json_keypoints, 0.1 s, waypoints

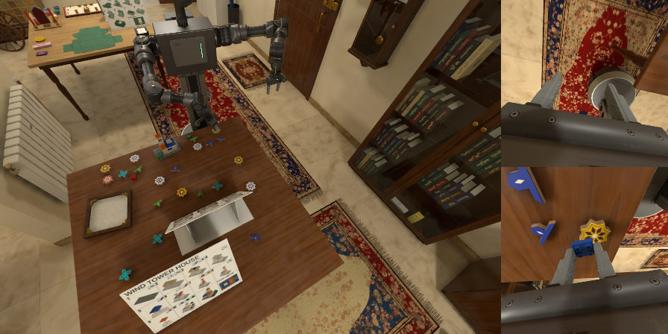R 485 39 70, -14 32 -94, -92 -40 0, 31. L 407 500 212, 0 0 -100, 14 -99 0, 70. Base. Camera 1540 -150 1156, -50 23 -83, 36 93 5
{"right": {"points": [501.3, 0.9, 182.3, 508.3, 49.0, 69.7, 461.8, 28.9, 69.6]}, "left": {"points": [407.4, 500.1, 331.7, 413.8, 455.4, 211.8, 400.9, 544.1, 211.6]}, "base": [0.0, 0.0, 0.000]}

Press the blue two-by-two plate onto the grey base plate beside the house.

{"right": {"points": [518.0, -49.6, 190.1, 510.0, -8.0, 77.4, 491.8, -16.4, 77.4]}, "left": {"points": [407.6, 499.6, 332.4, 413.6, 455.6, 212.2, 401.0, 544.3, 212.5]}, "base": [0.0, 0.0, 0.001]}
